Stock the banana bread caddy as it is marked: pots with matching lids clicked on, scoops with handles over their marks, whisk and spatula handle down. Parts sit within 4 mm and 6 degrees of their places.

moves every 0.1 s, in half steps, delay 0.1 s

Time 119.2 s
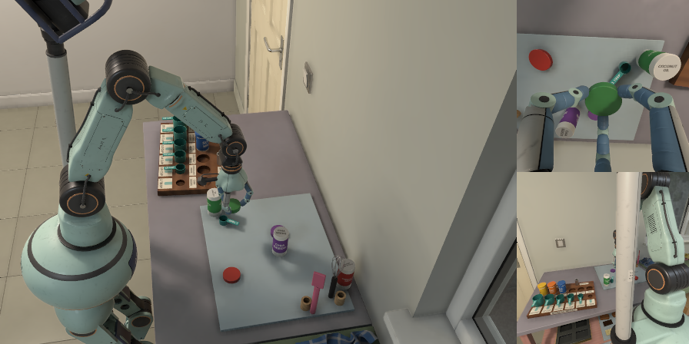C542 R490789540500600499528501596047t500470645i527516646m472516646e430666523

R445508586
R447516582
R458520565
R473518542
R487510522
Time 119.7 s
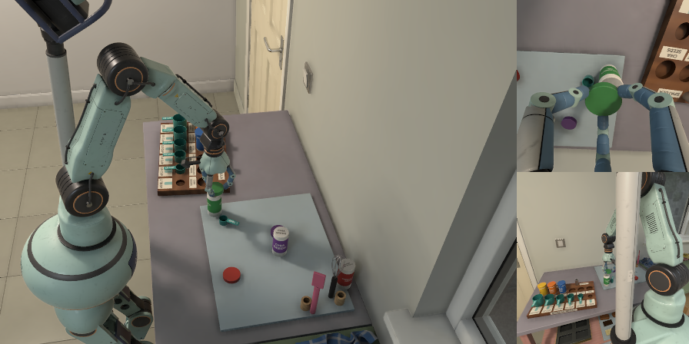C542 R476792561500600499528501596047t500470645i527516646m472516646e426666530

hold
hold
R500500500
R500502500
R501514502
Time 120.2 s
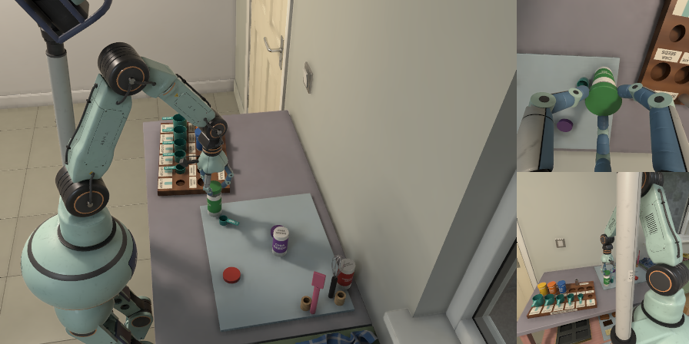C542 R475793562500600500528500596047t500470645i527516646m472516646e426666531

R503524503t500526488i465483480m535479478
R503530503
R501526502
R499516498
hold
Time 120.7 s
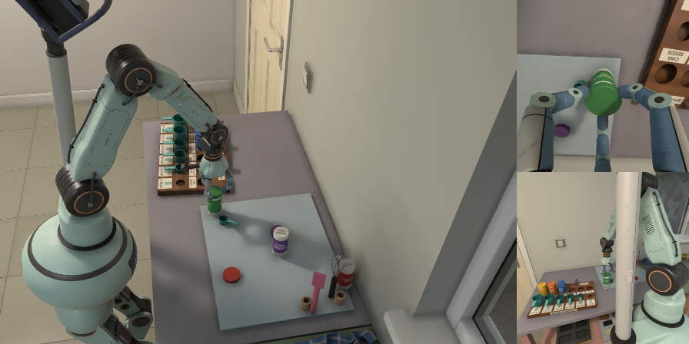C542 R476799563499600500528500596047t500470645i527516646m472516646e430668534

R500500500
hold
R500502500
R500510500
R500520500
R500526500
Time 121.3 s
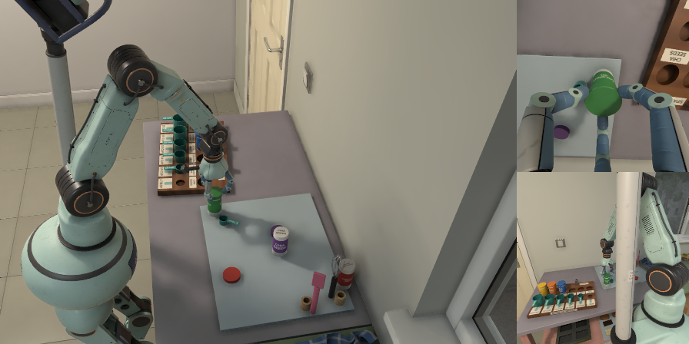C542 R476800563500600500528500596047t500470645i527516645m472516646e431669534

R500534500i466480480m535480480
R500532500
R500526500
R502508499
R502490499
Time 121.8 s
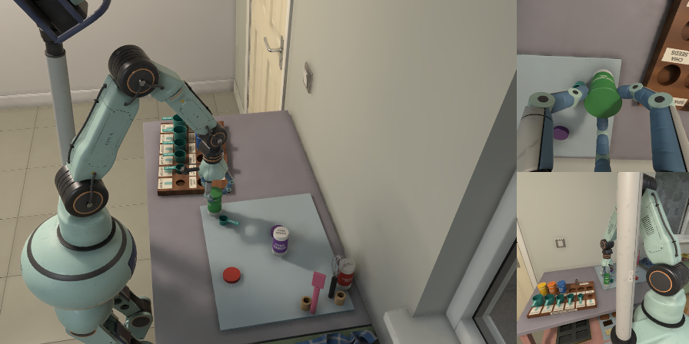C542 R476801563500600500528500596046t500470645i527515645m472516645e432669535

R500476500
R500464500
R499472498
hold
hold
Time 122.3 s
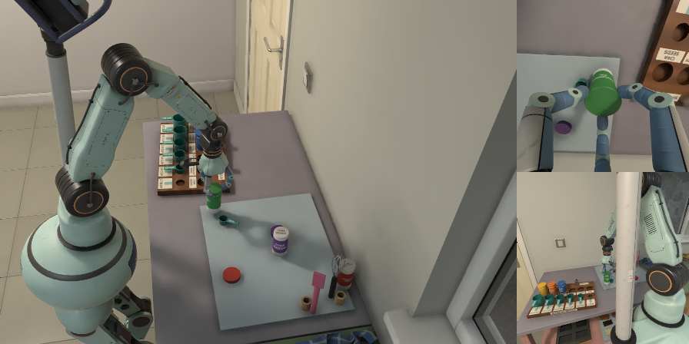C542 R476795563500600500528500596047t500470645i527515645m472516646e428667533

R501500502
hold
hold
hold
R494488521500498500500
R486476546500494500500
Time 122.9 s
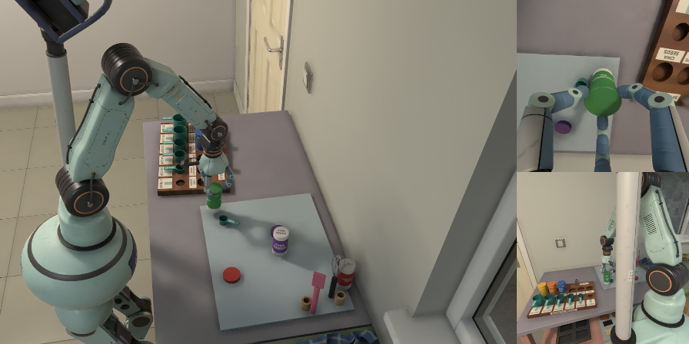C542 R476795563500600500528500596047t500470645i527515645m472516646e428667533

R476470570500490500500
R470470588500486500500
R469476600500482500500
R471486601501480502500
R469494603501478502500
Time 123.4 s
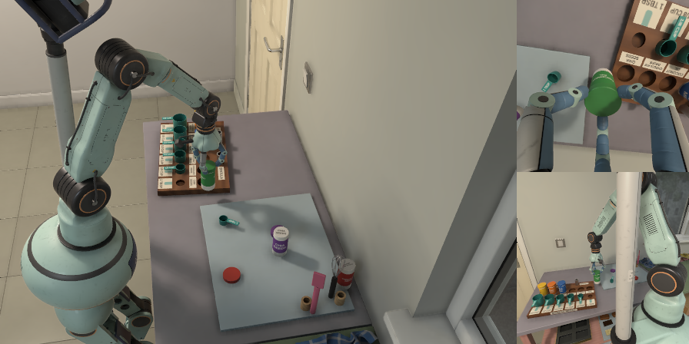C542 R469788585500600499516501599047t500470645i527515645m472516646e424667538

R471498601503478500500
R475502603503480500500
R476508604500480500500
R483516604500480500500
R492520599503484500500
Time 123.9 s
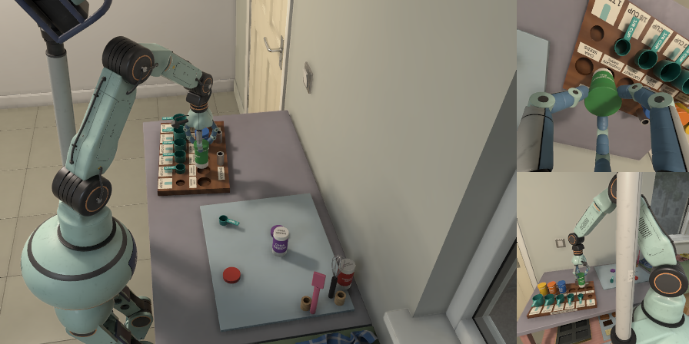C542 R462788613500600499496501600047t500470645i527515645m472516646e424673553

R499522579503490500500
R501522554
R502514527
hold
hold
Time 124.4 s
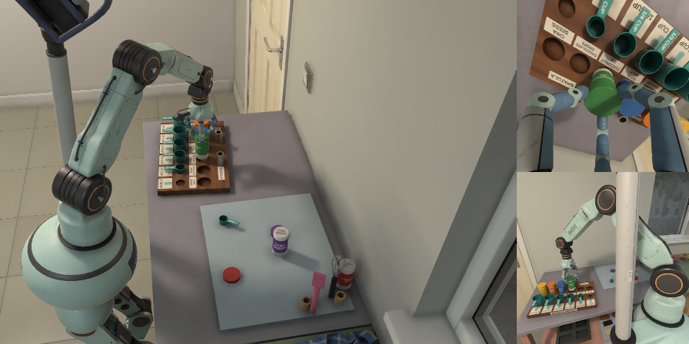C542 R461793629500600500490500600047t500470645i527515645m472516646e427682565

hold
hold
R504510502
R505522503
R503530503
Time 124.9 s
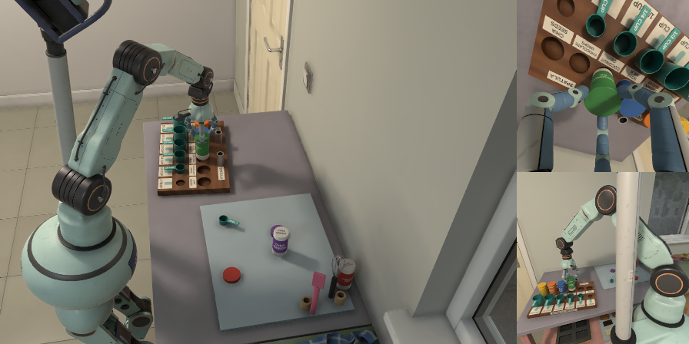C542 R462795629500600500490500600047t500470645i527515645m472516646e427682566

R501530502
R500528500
R500524500
R500514500
hold
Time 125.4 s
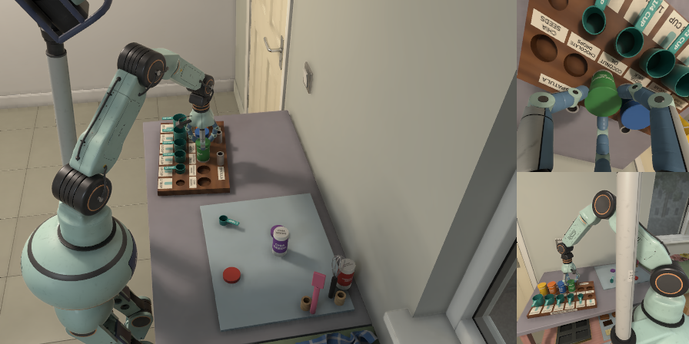C542 R462802629500600500490500600047t500470645i527515645m472516645e429686569

hold
Rt500521492i473486487m528484486
Rt500507498i490495497m510494497
Rt500499500i501500500m499500500
Rt500497500i502501500m497502500
Rt500496500i503502500m496502500
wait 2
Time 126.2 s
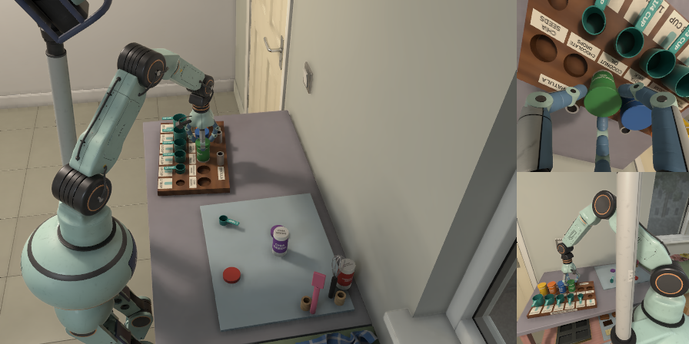C542 R462802629500600500490500600053t500466645i530516645m469517646e429686569

hold
Rt500499500i502501500m499501500
Rt500498501i502502501m499501501
Rt500497501i502502501m499502501
Ri502501501
hold
R500496500
R500476500
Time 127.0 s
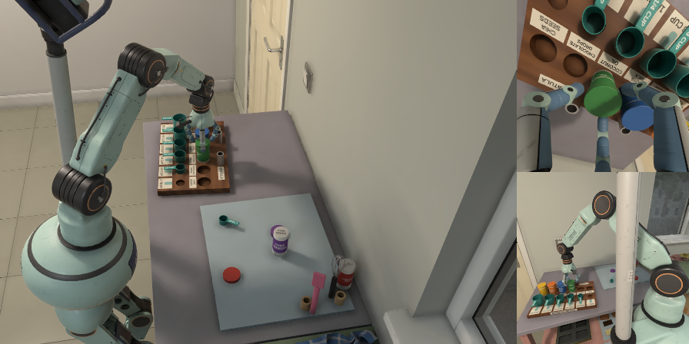C542 R462802629500600500490500600062t500461646i533519646m466520647e429686569

R502454493
R510448463500498500500
R518456429t500505500i495497500m505497500
R524480408t500502500i497498500m503498500
R528504400t500512497i485491495m516491495
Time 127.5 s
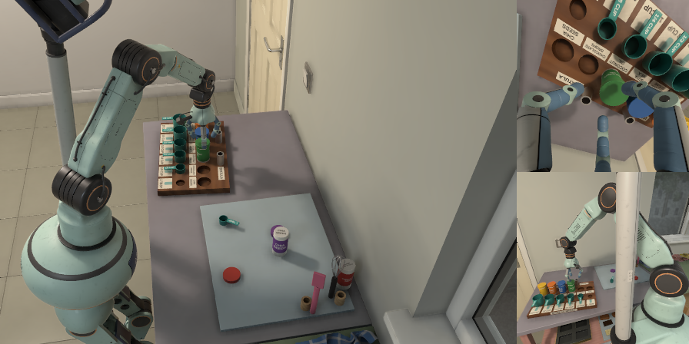C542 R464792621500600500489500599060t500462646i533519646m467519647e427679561

R529518399t500505500i496498500m504497500
R528522400i497499501m503498501
R527524399497498500500t500501501i500501502m499500502
R526526401t500505499i493496498m507496498
R528528403t500517494i479488490m522487490
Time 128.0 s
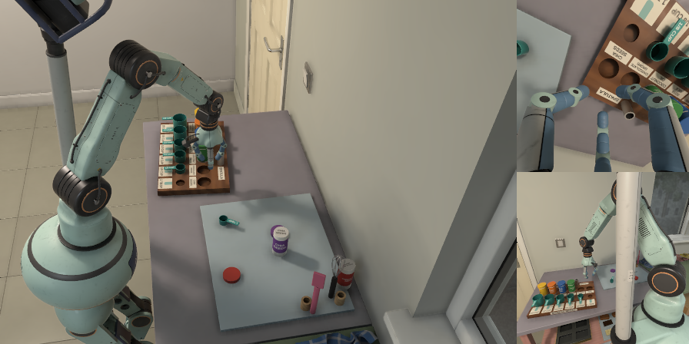C542 R472796594500600500489500599044t500470646i526515646m474515647e430673548

R528528400t500504499i495497498m506497498
R526530401t500496502i506503503m494504503
R528532403t500491504
R528534403
R524536408500498500500
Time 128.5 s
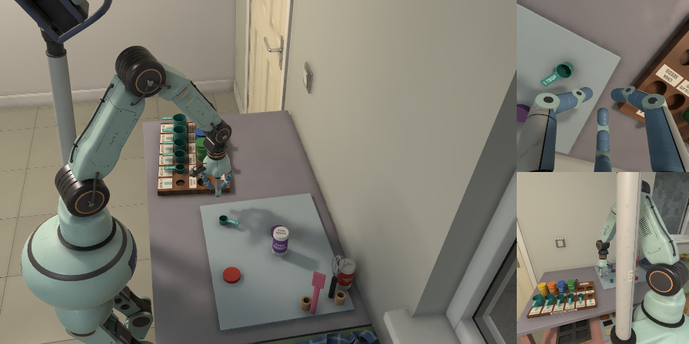C542 R479804567500600500488500599034t500473646i521512645m479512646e435672538

R518532429
R513526450
R508514475
hold
R500500500
